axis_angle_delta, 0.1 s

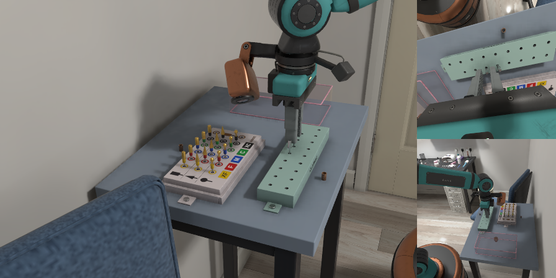R 396 393 52, 0 0 -100, -32 95 0, 17. Camera -24 1024 442, 63 -62 -47, -72 -69 -5

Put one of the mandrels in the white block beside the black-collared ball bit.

position: 0.0 0.0 0.0; gripper: 0.6
